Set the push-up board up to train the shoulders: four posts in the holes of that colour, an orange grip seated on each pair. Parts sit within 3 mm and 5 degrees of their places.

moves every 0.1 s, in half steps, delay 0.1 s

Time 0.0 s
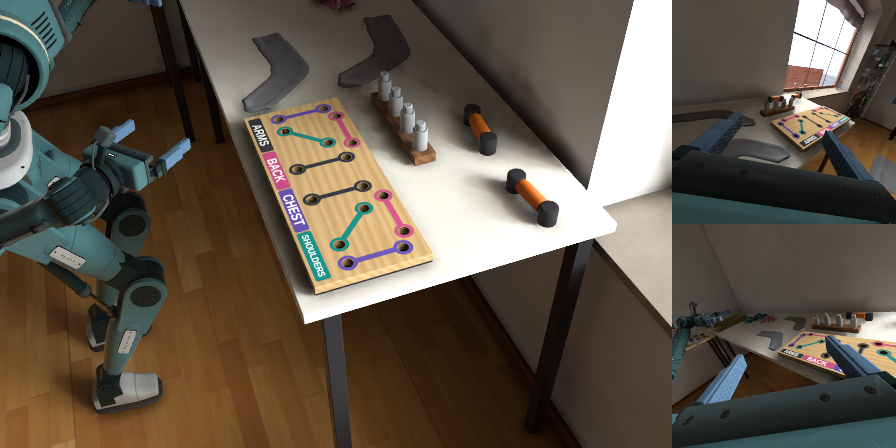C543 R412683504546510588589504454110e321710470 L397681644591510459458505409110e293727657

hold
B500499499
B501496498
B503492496
B505488494
B506484492
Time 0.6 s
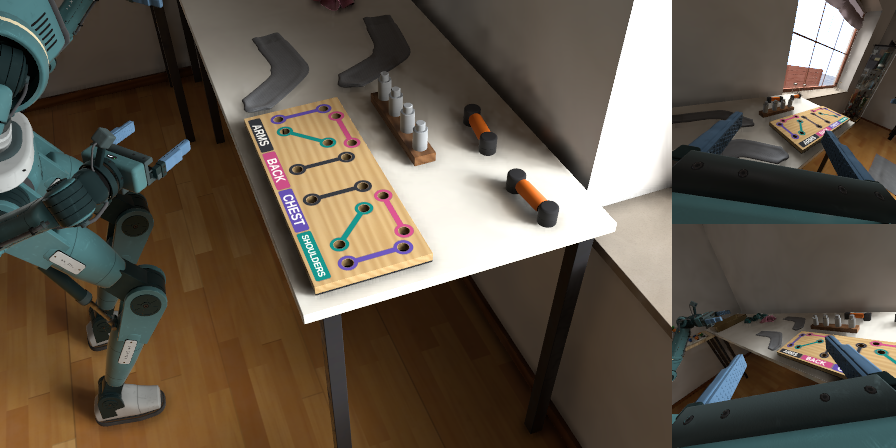C543 R413683502546510588588504453110e321710468 L398681642590510458458505410110e294727656

B507480490
B508477488
B509474486
B510472485
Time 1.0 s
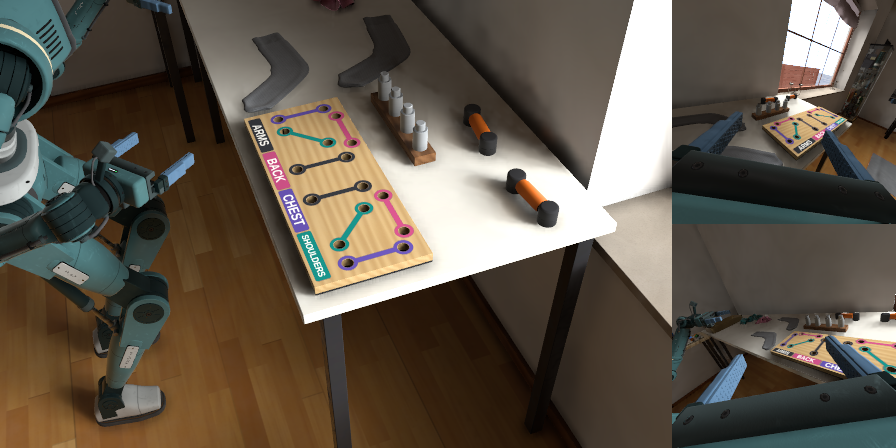C543 R416683492549510587587504451110e324710461 L406681632589510456455505411110e302727650

B511469484
B512467483
B512465481
B513463480
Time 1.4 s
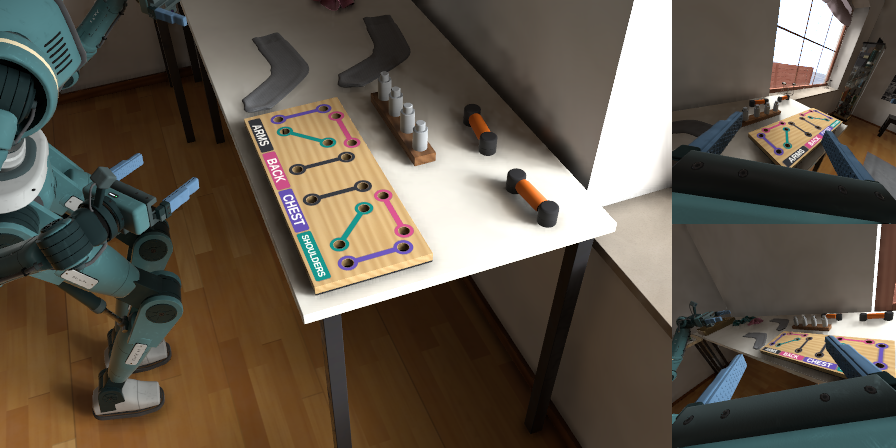C543 R421683476553510584584504446110e327710449 L417681616587510451451505413110e315727639

B513462480
B513462481
B513462481
B513462480
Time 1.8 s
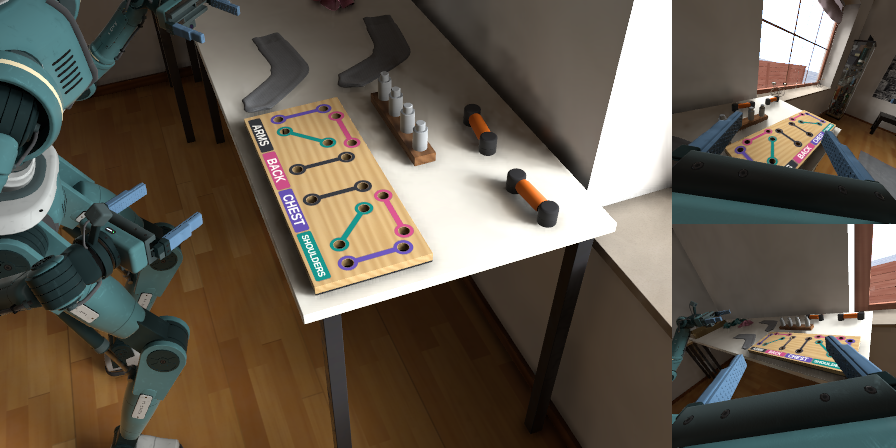C543 R426683455558510581581504441110e330710435 L430681596584510446446505416110e329727625

B513463480
B513464481
B512465482
B511468483
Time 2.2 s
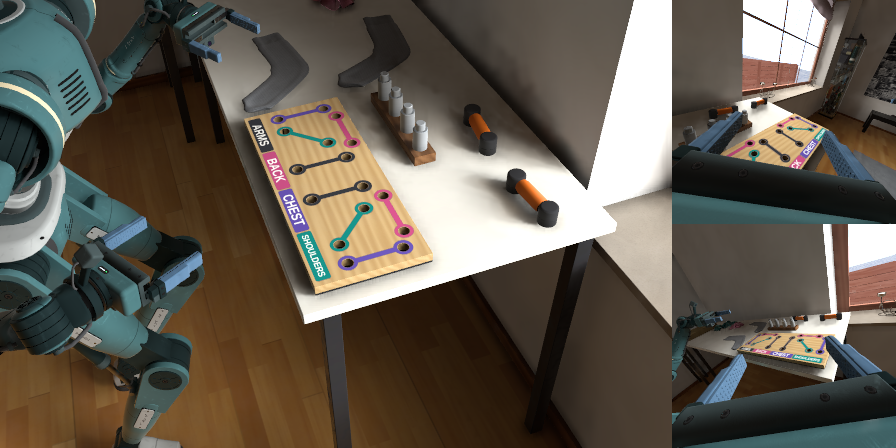C543 R429683435563510577577504437110e333710420 L442681575580510441441505420110e343727610

B510470484
B509473486
B509476488
B508479489
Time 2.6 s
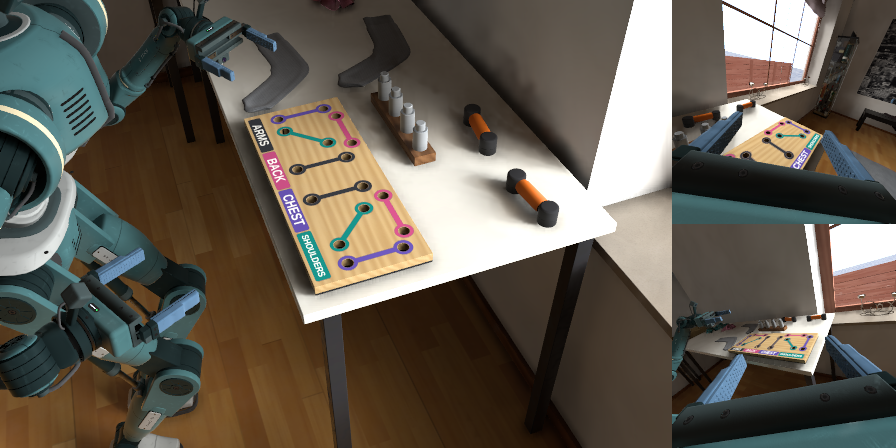C543 R431683418566510574574504433110e334710408 L451681558577510437437505423110e353727597

B506482490
B505486493
B504490495
B502494497
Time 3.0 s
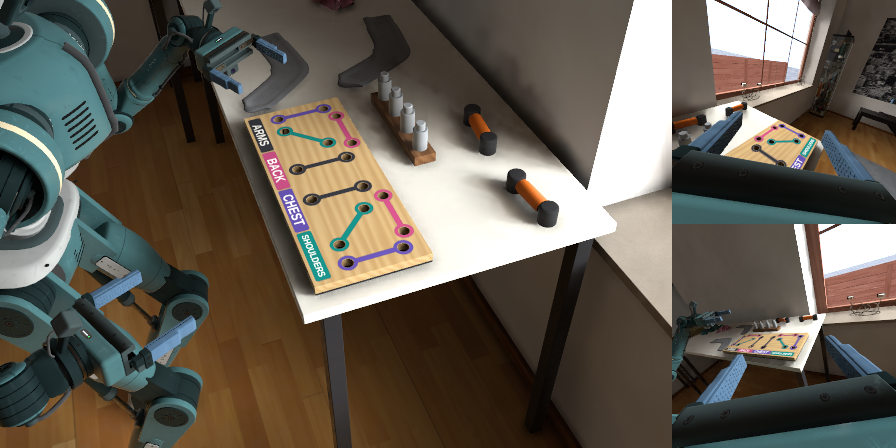C543 R431683408569510572572504431110e334710401 L455681547576510435435505425110e360727589

hold
hold
hold
hold
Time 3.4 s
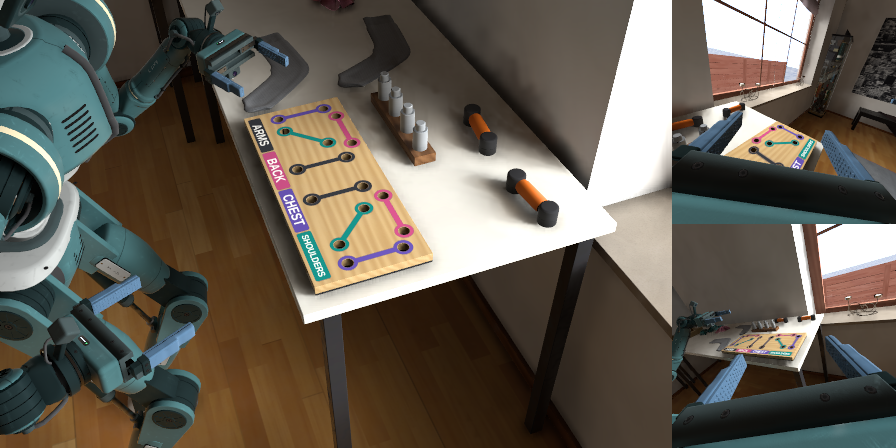C543 R431683406569510572572504430110e334710399 L456681545575510435434505425110e361727587

hold
hold
L504502498
L511504493500504502500
L523508488498508504500e528492517
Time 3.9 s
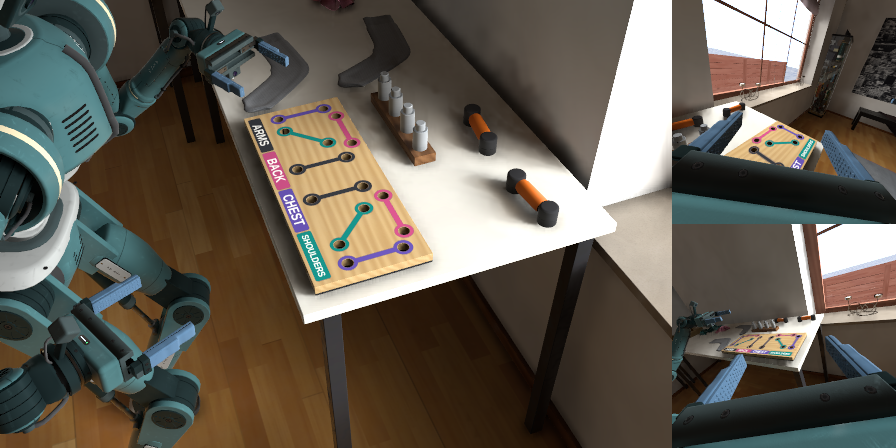C543 R432683406569510572572504430110e334710399 L456681545575510435434505425110e361727587

L535514483499510508500e539488528
L542520478501512512500e551482533
L552528475503514514500e560476537
L560536478505512516500e564468542
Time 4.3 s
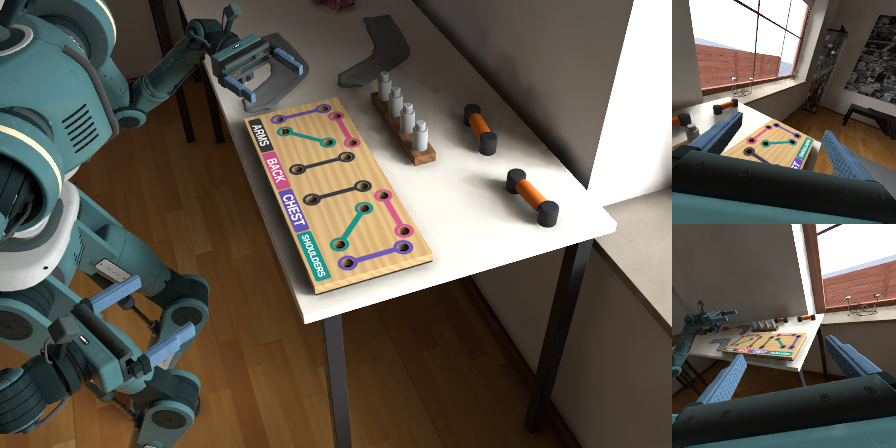C543 R432683406569510572572504430110e334710399 L463684541569514429429501430110e369725593

L567544486510510519500e569460546
L572552499512506523500e569450550
L576560517516500525500e565440552
L580566541521494526500e561430552
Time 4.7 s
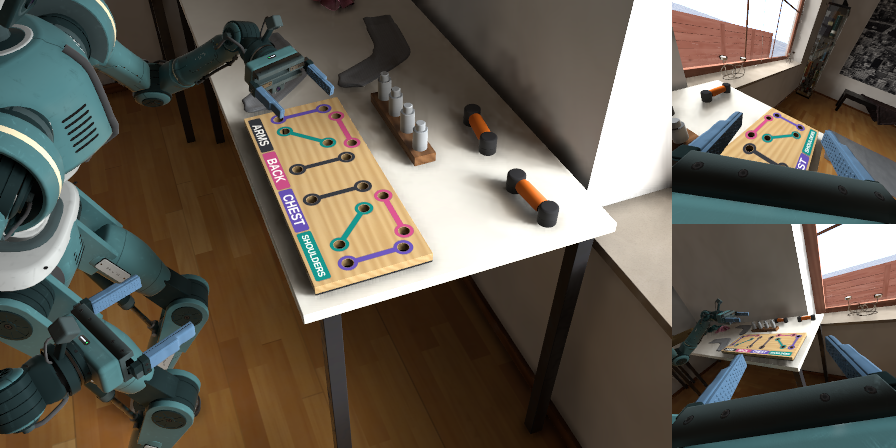C543 R432683406569510572572504430110e334710399 L478693538561528426424495436110e384716602

L581564569521488526500e553424549
L580560597522480524500e543420548
L576552623522472522500e530420545
L566540642522468518500e518422542
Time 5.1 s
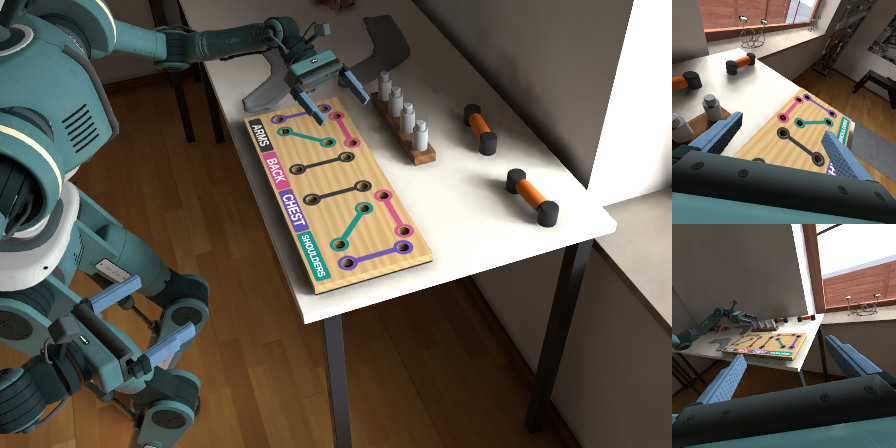C543 R432683406569510572572504430110e334710399 L496706551559550437431491428110e396700613

L553526656520466516500e512428537
L541514659517466512500e503434532
L528504652515466509500e498444526
L515498635513470507500e494454521
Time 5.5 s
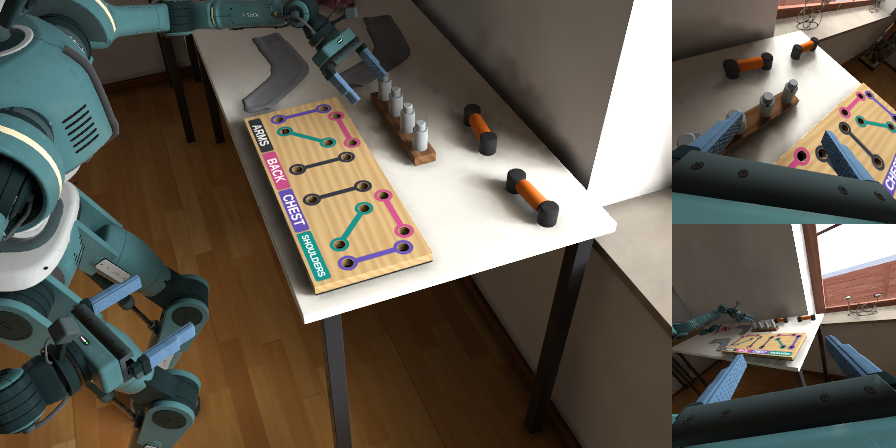C543 R432683406569510572572504430110e334710399 L508712584565565460452495413110e399684621

L507496614511474505500e494464517
L502494584506482503500e495476511
L501496550504490502500e497484506
L500498520
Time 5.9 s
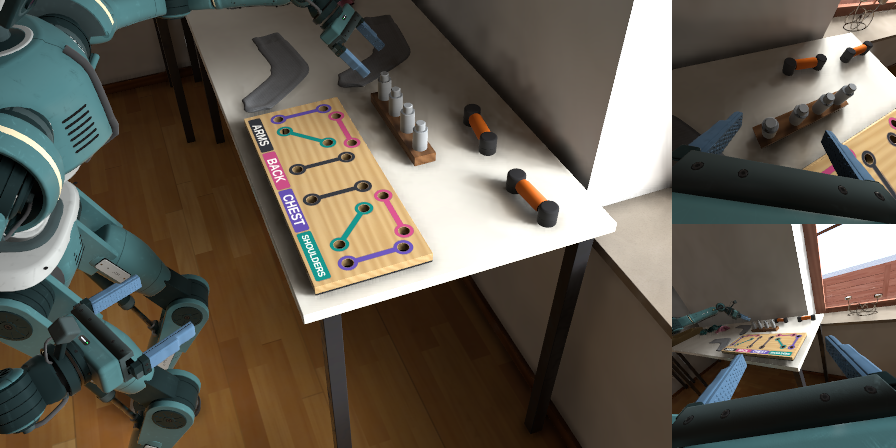C543 R432683406569510572572504430110e334710399 L510712609568570478469499405110e398676624

L500500502500498500500
hold
hold
L500510500500500500460
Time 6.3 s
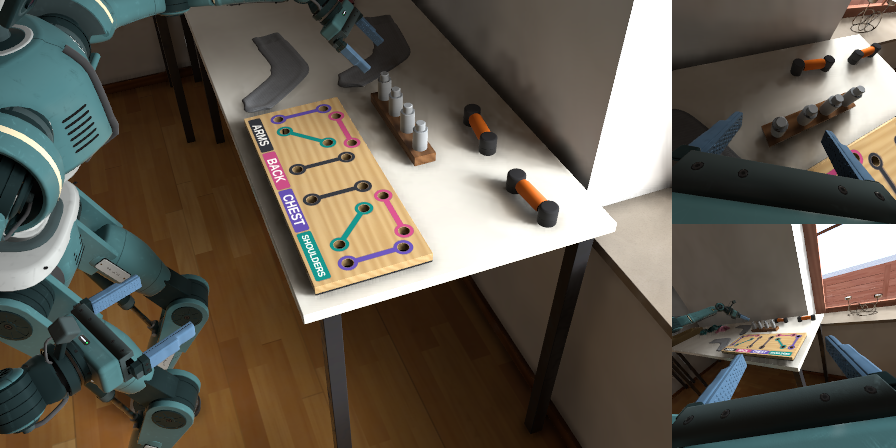C543 R432683406569510572572504430110e334710399 L510711612568570480472500404110e398675625

L502520500500500500460
L504532500500500500460
L510544497500500500460
L522556494502500500467
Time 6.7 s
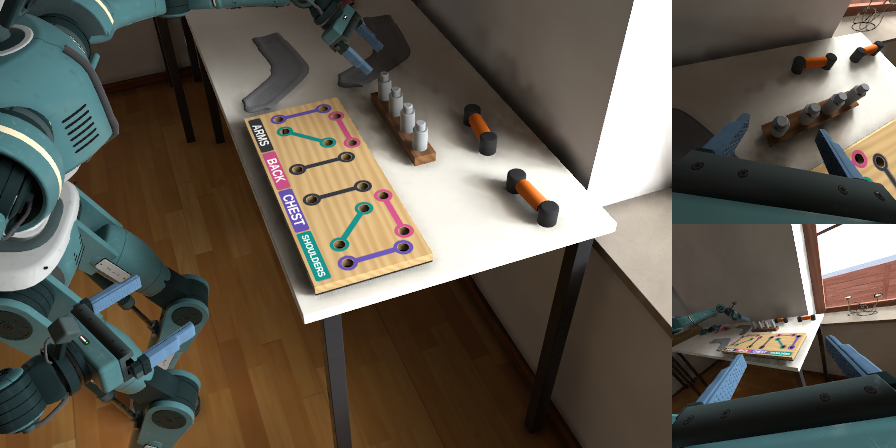C543 R432683406569510572572504430110e334710399 L511715612568570480472500404087e398677624

L533564491
L535562489
L531550491
L526538494500500500500
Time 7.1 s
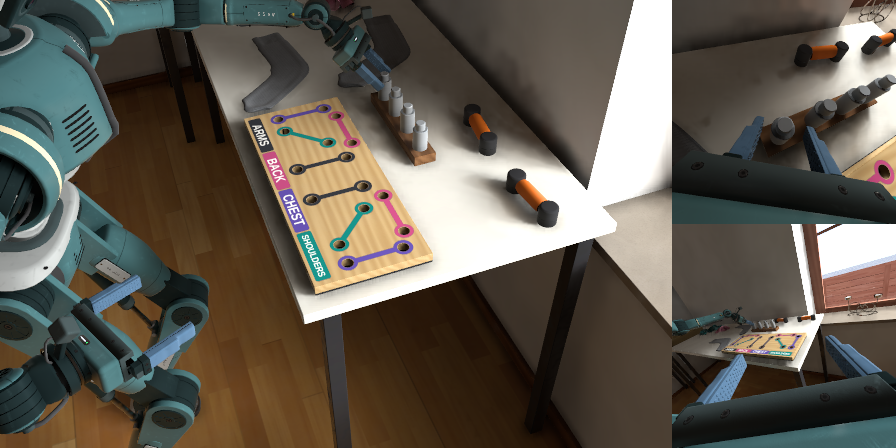C543 R432683406569510572572504430110e334710399 L517728610568570480471500404054e405682618

L518528496
L510516497
hold
hold
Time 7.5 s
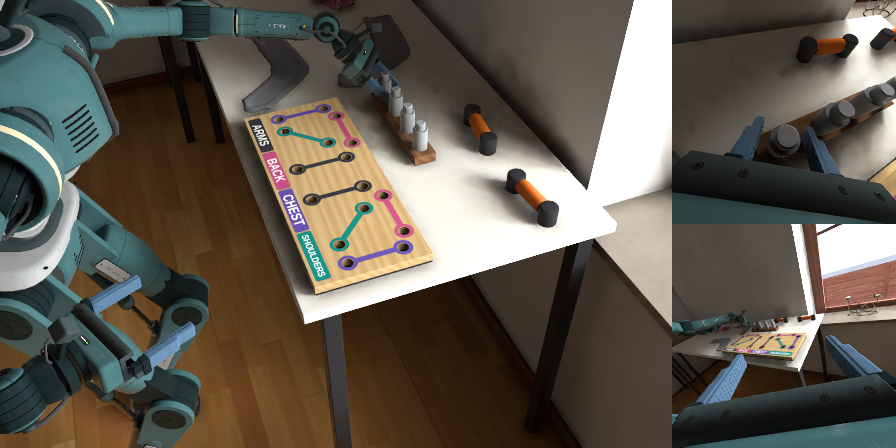C543 R432683406569510572572504430110e334710399 L521735609568570480471500404054e409686613

L500500500500500500460
L500500500500500500460
L500500500500500500460
L500500500500500500461
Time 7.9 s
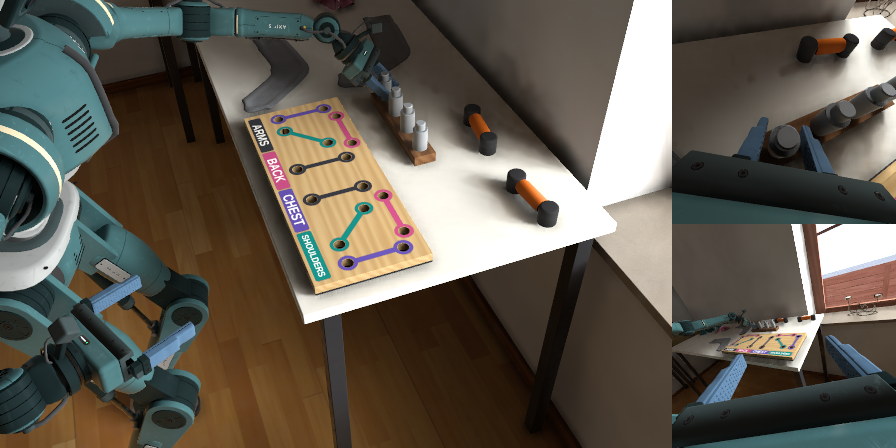C543 R432683406569510572572504430110e334710399 L521735609568570480471500404039e409686613

hold
L500500500
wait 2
L500478500
L498456498
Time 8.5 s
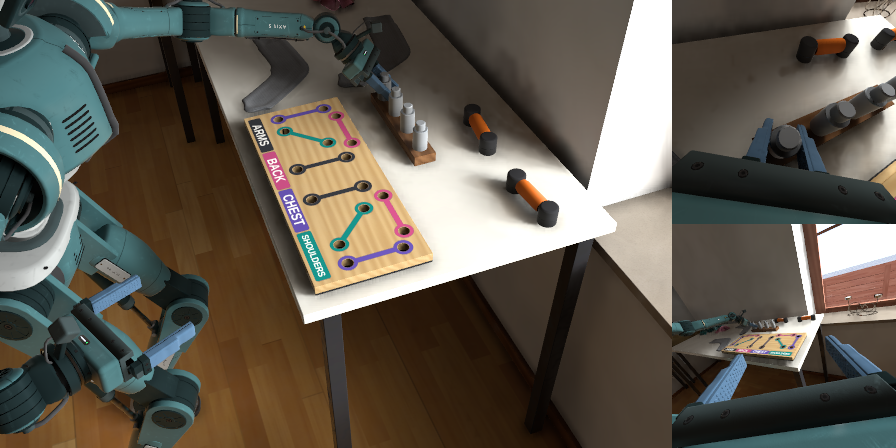C543 R432683406569510572572504430110e334710399 L521735609568570480471500404031e409686613

L491436489
L481428474
L463438453500504500500
L449458432
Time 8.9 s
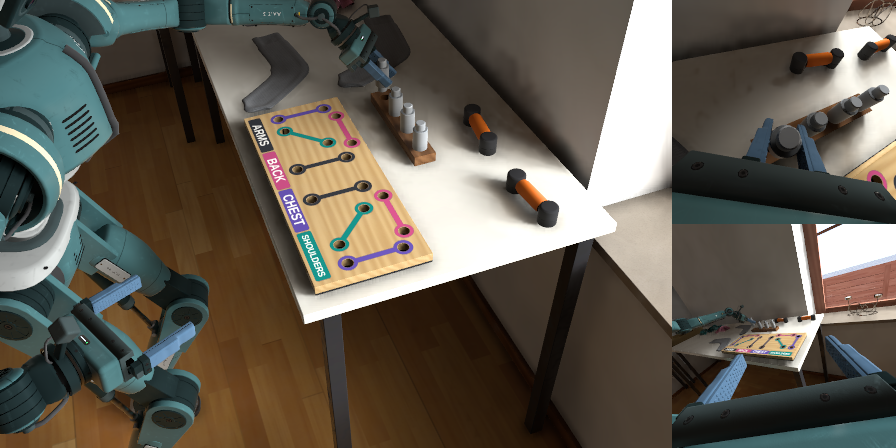C543 R432683406569510572572504430110e334710399 L519723606568570480472500404031e406681618

L440478423498504500500
L438490419498506500500
L438500419
L438502419498504502500
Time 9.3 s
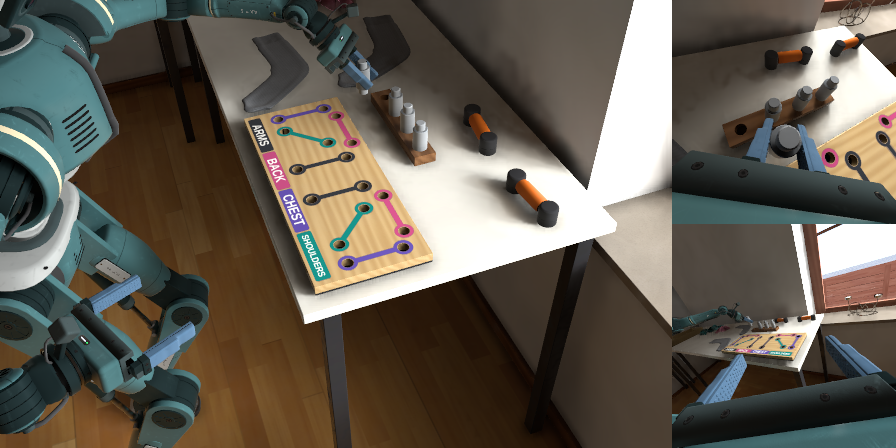C543 R432683406569510572572504430110e334710399 L507716590568570478468501405031e398677624

L438506417498506502500
L440514423500506500500
L450530434500504500500
L461544447
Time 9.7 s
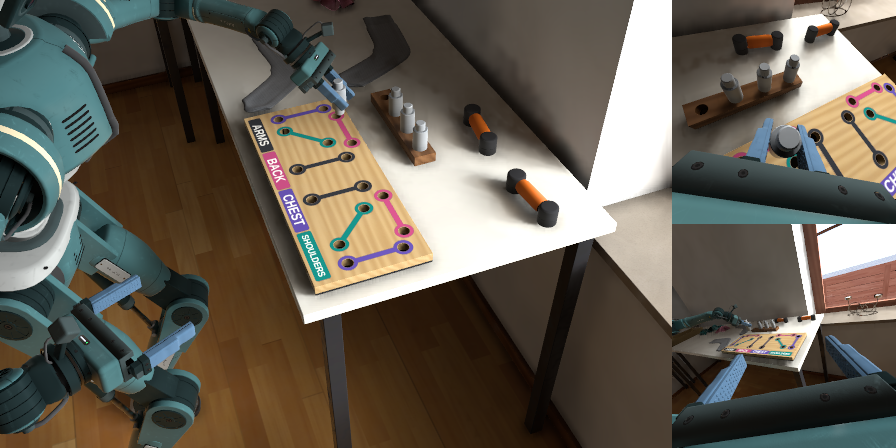C543 R432683406569510572572504430110e334710399 L493718573567570476465501406031e393678626

L477546468498502500500
L491538487
L498522498
hold
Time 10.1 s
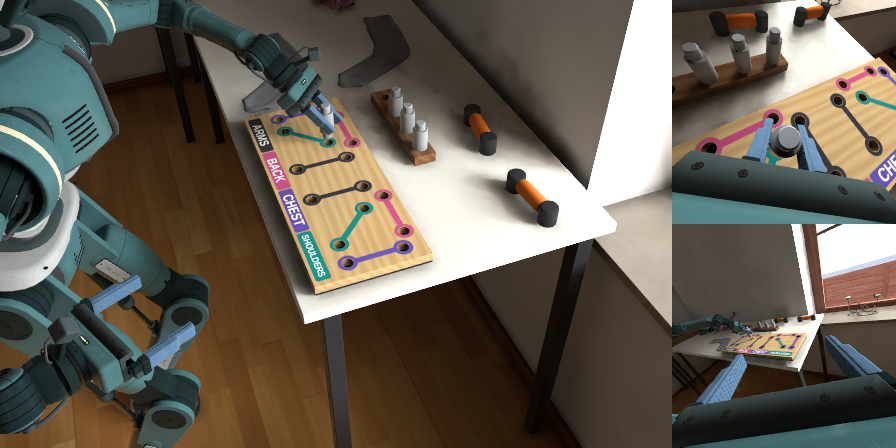C543 R432683406569510572572504430110e334710399 L488727566567570474464500407031e392682625

hold
hold
L500506502
L498514502
L498518502500502502500
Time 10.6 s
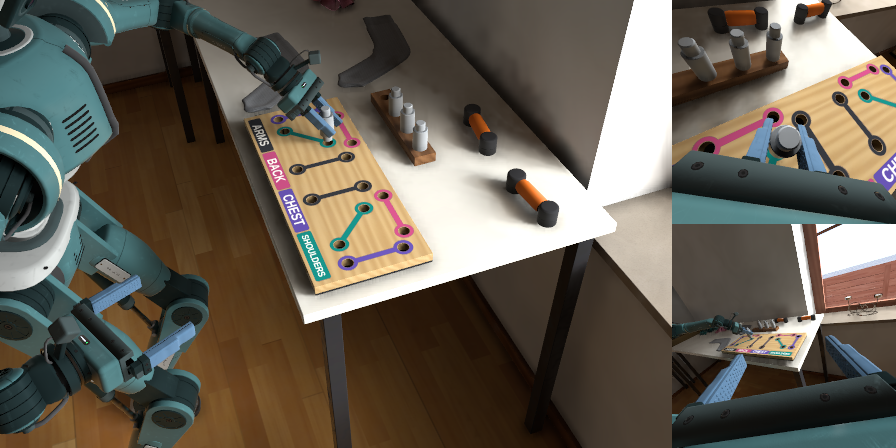C543 R432683406569510572572504430110e334710399 L488728566567570475464500407031e391683625

L500518502
L500518500500500500500
L498520498
L500518498
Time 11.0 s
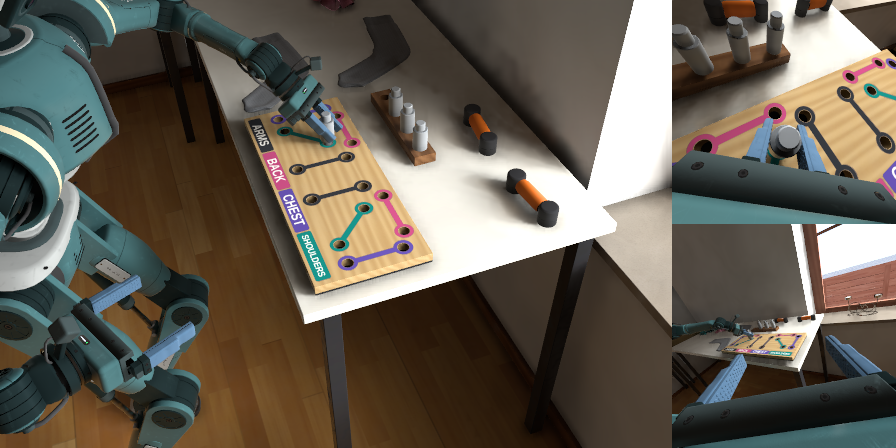C543 R432683406569510572572504430110e334710399 L488732566566571474464500407031e391684624

L500514500
hold
hold
hold
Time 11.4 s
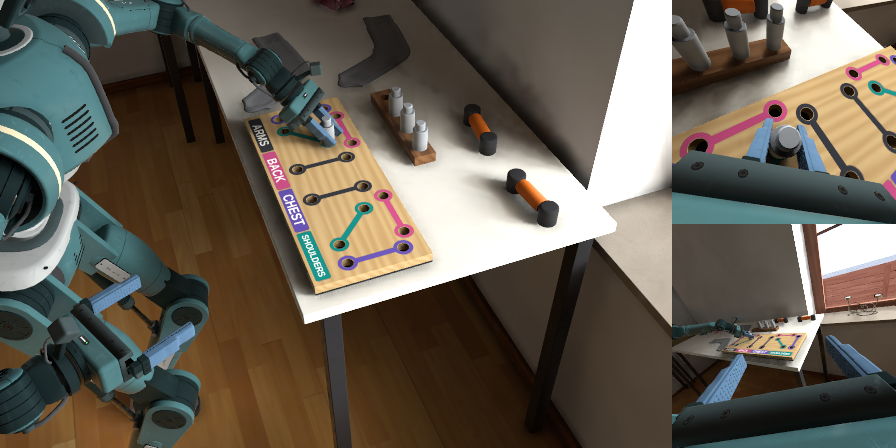C543 R432683406569510572572504430110e334710399 L488735566566570474464500407031e391685624

L498504500500500500523
hold
hold
hold
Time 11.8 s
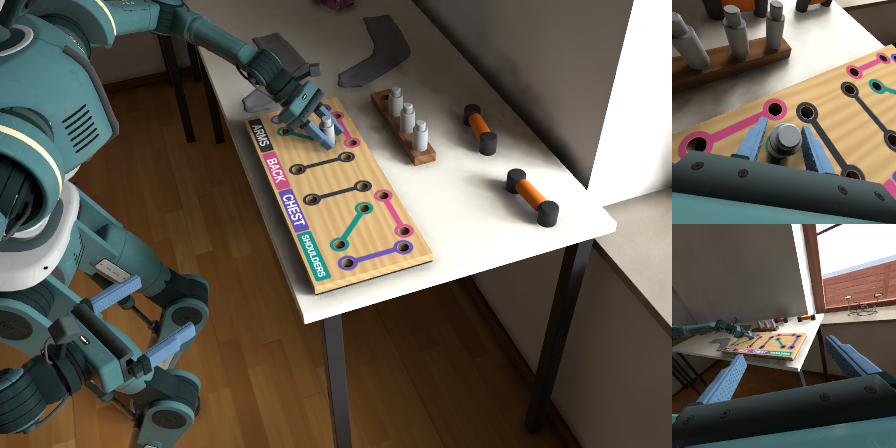C543 R432683406569510572572504430110e334710399 L488735566566570474464500407050e391685624

hold
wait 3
L498480500
L498454502
L496428504e499464514
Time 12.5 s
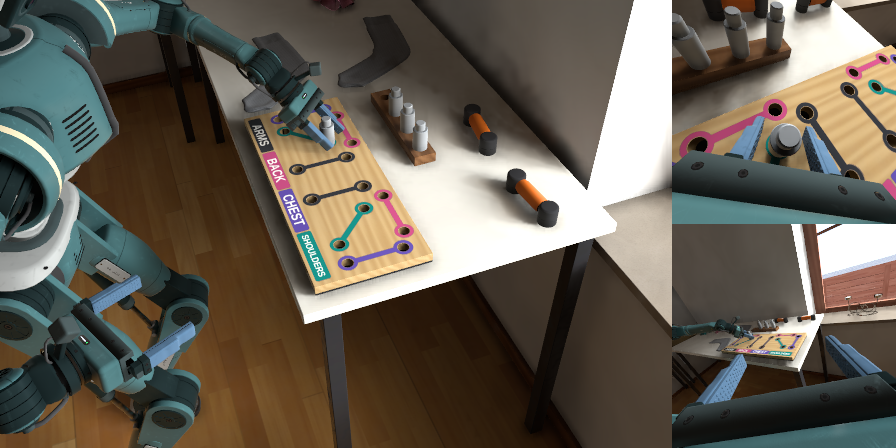C543 R432683406569510572572504430110e334710399 L487734566566570474464500407054e391685624

L499414508500498502500e503458514
L507406515500494502500
L519406526500490500500
L536420541500484500500
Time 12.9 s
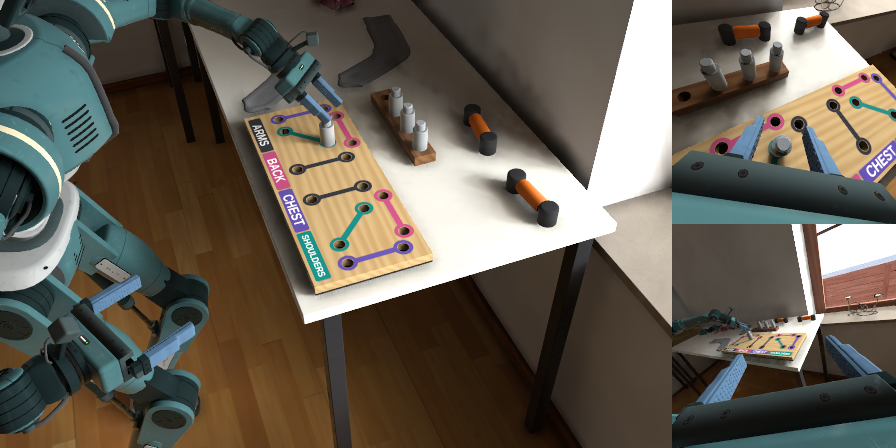C543 R432683406569510572572504430110e334710399 L488716568566571476466500406054e391677627

L555436553500480500500
L570464562500476500500
L576488565502472500500
L579514567502472500500
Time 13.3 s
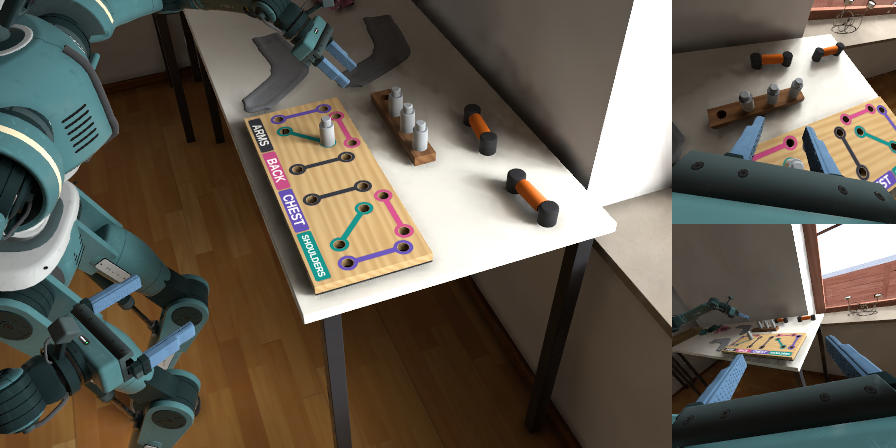C543 R432683406569510572572504430110e334710399 L498702579569571485479500402054e397675625

L572536561502474500500
L555558547502480500500
L535570531500486500500
L516562517
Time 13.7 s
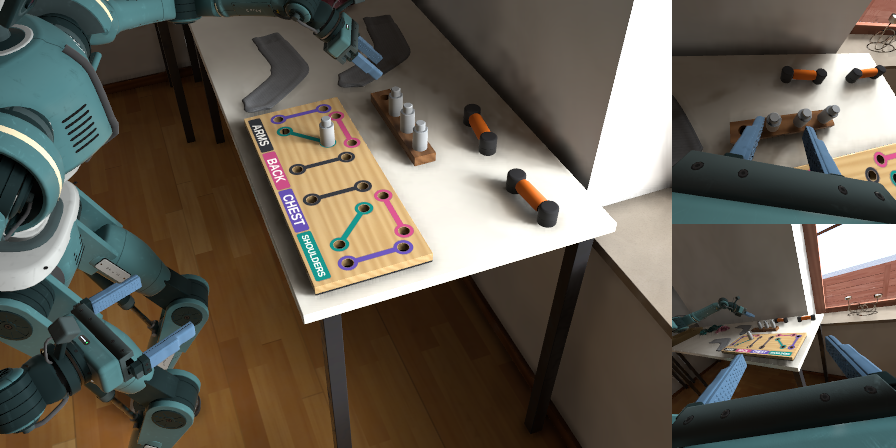C543 R432683406569510572572504430110e334710399 L513708591570571498498500400054e405678619

L505546506
L500524500
hold
hold
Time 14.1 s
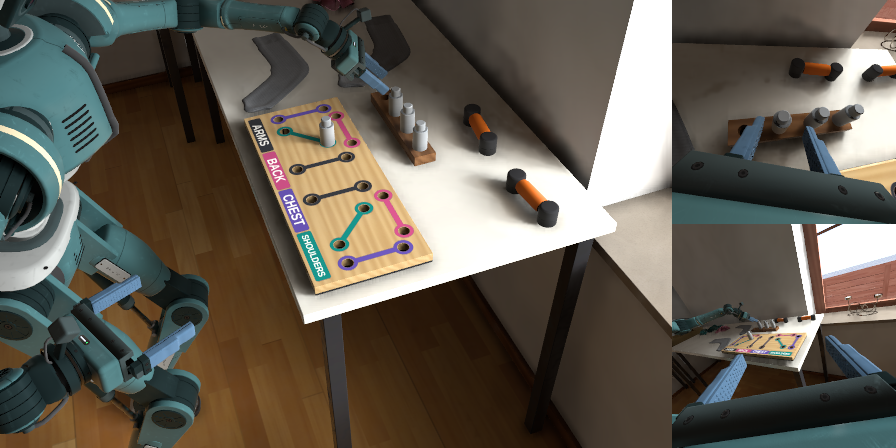C543 R432683406569510572572504430110e334710399 L515719594570571500501500400054e406682617

hold
L510514501
L520530502
L528544501
